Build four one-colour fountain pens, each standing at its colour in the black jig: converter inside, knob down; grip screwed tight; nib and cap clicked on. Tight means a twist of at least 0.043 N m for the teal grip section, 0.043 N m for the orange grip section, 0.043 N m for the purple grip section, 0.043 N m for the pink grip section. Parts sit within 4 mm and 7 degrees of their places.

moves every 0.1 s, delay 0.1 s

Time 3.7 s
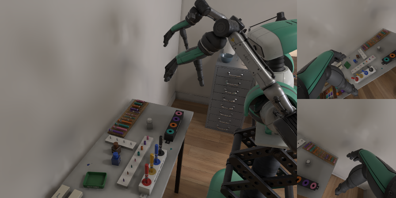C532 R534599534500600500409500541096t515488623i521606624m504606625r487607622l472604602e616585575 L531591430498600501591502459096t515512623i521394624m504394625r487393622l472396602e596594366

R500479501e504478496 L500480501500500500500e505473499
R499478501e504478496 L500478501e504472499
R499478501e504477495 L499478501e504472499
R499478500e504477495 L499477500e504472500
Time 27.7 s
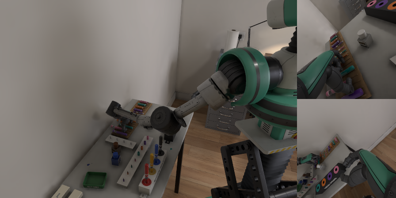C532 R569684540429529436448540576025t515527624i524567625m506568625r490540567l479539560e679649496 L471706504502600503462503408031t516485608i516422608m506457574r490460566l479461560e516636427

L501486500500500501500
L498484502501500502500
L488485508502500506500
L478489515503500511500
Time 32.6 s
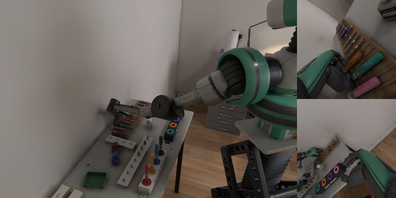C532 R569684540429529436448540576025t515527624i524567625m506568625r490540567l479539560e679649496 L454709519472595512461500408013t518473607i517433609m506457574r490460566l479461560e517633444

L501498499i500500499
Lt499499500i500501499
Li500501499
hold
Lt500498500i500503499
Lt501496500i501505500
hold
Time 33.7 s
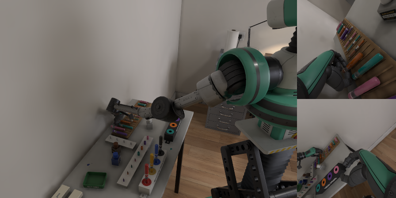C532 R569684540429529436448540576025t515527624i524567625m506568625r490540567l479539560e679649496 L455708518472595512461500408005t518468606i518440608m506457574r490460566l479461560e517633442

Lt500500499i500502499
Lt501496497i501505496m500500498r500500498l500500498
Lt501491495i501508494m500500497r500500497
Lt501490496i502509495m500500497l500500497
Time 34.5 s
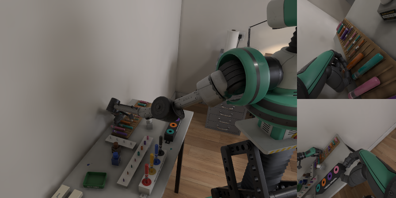C532 R569683540429529436448540576025t515527624i524567625m506568625r490540567l479539560e679649496 L455708518472595512461500408001t518466606i519443608m506457570r490460562l479461556e517633442

hold
Lm500500497r500499497l500500498
L500499500
L500497500m500500497l500499498
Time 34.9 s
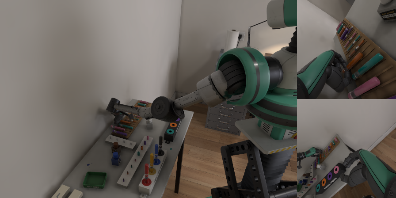C532 R569684540429529436448540576025t515527624i524567625m506568625r490540567l479539560e679649496 L455708518472595512461500408001t518466606i518443608m506457567r491460559l479460554e517633442

L500491500m500499498r499499499
L501485499
L504477498502500503500
L509470497504501507500m500499499r500499499l500499499
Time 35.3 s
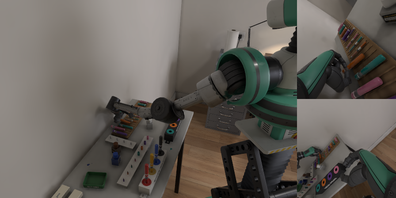C532 R569684540429529436448540576025t515527624i524567625m506568625r490540567l479539560e679649496 L455705519471595512461500408001t518466606i518443608m506456564r490459557l479459552e516634440

L518467495506502512500
L526466494508502516500
L536467492510503519500
L544467491512503522500
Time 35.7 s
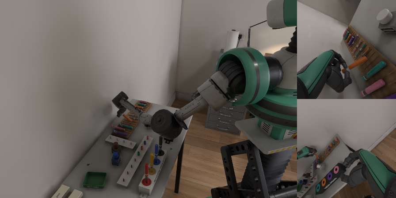C532 R569684540429529436448540576025t515527624i524567625m506568625r490540567l479539560e679649497 L460692517457588520460501409002t518466606i518443608m506455563r490458556l478459551e517636419

L551469489513504524500
L555471488513504524500
L556476487513503524500
L557480487514502525500e572525470
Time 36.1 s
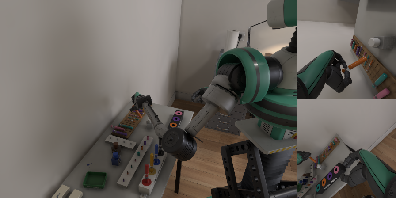C532 R569683540429529436448540576025t515527624i524567625m506568625r490540567l479539560e679649497 L479679513434566537454504411002t518466606i518443608m506455563r490458556l478459551e528639396

L558485487513503525500e577519475
L557488487513503525500
L555493487513503525500
L552498488513502525500
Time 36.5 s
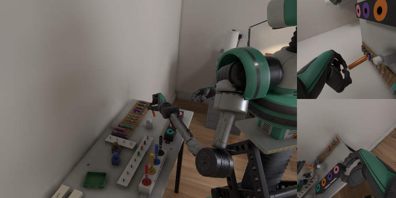C532 R569683540429529436448540576025t515527624i524567625m506568625r490540567l479539560e679648496 L502670507420532550449505414002t518466606i518443608m506455563r490458556l478458551e557647384

L548502490513502525500
L543506491513503525500
L536509493511503523500
L527512494510503520500
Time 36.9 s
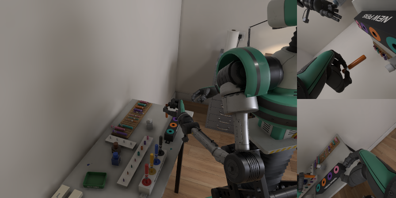C532 R569683540429529436448540576025t515527624i524567625m506568625r490540567l479539560e679648496 L522668502417493556444503417002t518466606i518443608m506455563r490458556l478458551e577645379

L517510497507502514500
L509508499504501508500e496504503
L503504500
hold
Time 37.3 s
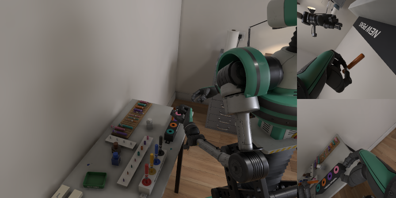C532 R569683540429529436448540576025t515527624i524567625m506568625r490540567l479539560e679648496 L531672500423470556442500419002t518466606i518443608m506455563r490458556l478459551e579646381

hold
L500500500
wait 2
L501500501499500499500e497498498
L501499501497500498500e495497496
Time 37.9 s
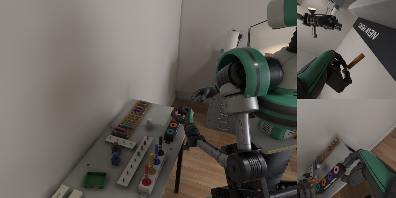C532 R569683540429529436448540576025t515527624i524567625m506568625r490540567l479539560e679649496 L531672500423469556441500419002t518466606i518443608m506455563r490458556l478459551e579646381

L502499501497500497500e495497495
L502500501497500497500
hold
hold
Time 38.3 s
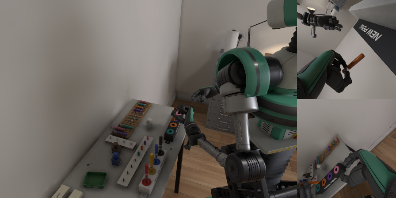C532 R569684540429529436448540576025t515527624i524567625m506568625r490540567l479539560e679649496 L532672500422474557441499419002t518466606i518443608m506455563r490458556l478458551e577645380

hold
L500502500499500499500
L499505501498500499500
L499510501497500499500
L499513502496500499500t501491496i502511493r500499500
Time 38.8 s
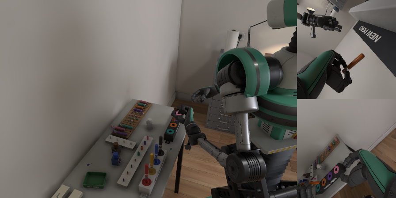C532 R569683540429529436448540576025t515527624i524567625m506568625r490540567l479539560e679649496 L532673501422476557442498419002t518466606i518443608m506455563r490458556l478459551e577645380

L499514502496500499500
L499512501497500499500
L499509500
L500507500
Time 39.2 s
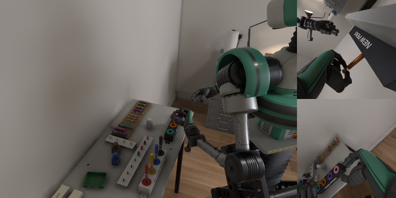C532 R569684540429529436448540576025t515527624i524567625m506568625r490540567l479539560e679649496 L531679501421480558442494419002t518466606i519443608m506455563r490457556l478459551e577646381

L500504500
L500504500
hold
L500503499
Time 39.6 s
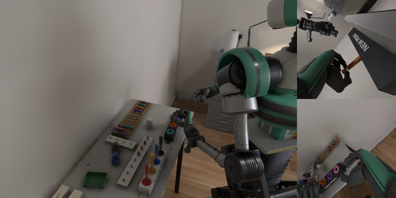C532 R569683540429529436448540576025t515527624i524567625m506568625r490540567l479539560e679648496 L531680502421480558441495419002t517466606i519443608m506455563r490457556l478459551e576647382

hold
hold
L500501499
L500498499
L499492499
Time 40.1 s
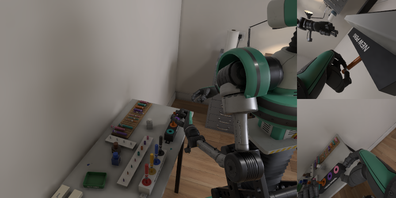C532 R569684540429529436448540576025t515527624i524567625m506568625r490540567l479539560e679649496 L531680502421480558441495419002t517466606i519443608m506455563r490457556l478459551e576647382

L499487500
L500484501
L501484501
L501488500
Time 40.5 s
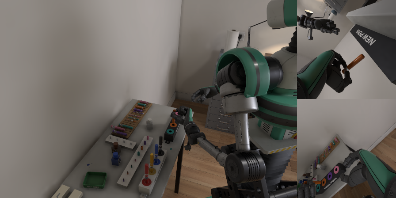C532 R569683540429529436448540576025t515527624i524567625m506568625r490540567l479539560e679649496 L531675502421480558442494419002t518466606i519443607m506455563r490457556l478459551e577646380

L500492500
hold
hold
hold
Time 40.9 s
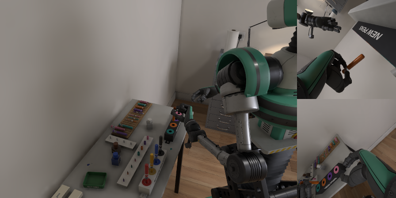C532 R569683540429529436448540576025t515527624i524567625m506568625r490540567l479539560e679649496 L531672502421480558442494419002t518466606i519443607m506455563r490457556l478459551e577645379

L500502500
L500506500501500499500
L500510499503500499500
L499513499503500498500
L499514499502500499500
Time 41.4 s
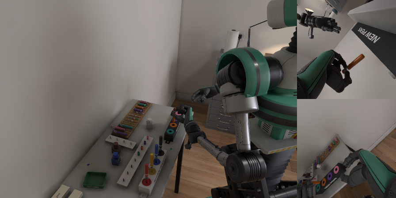C532 R569683540429529436448540576025t515527624i524567625m506568625r490540567l479539560e679649496 L531675502421480558441496419002t518466606i519443607m506455563r490457556l478459551e577646380

L500512500501500499500
L500509500
L500506500
L500504500
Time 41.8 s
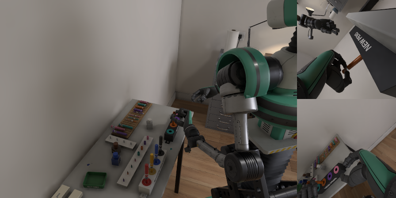C532 R569684540429529436448540576025t515527624i524567625m506568625r490540567l479539560e679649496 L531680501421480558441499419002t518466606i519443607m506455563r490457556l478459551e577647382

L500502500
hold
hold
hold
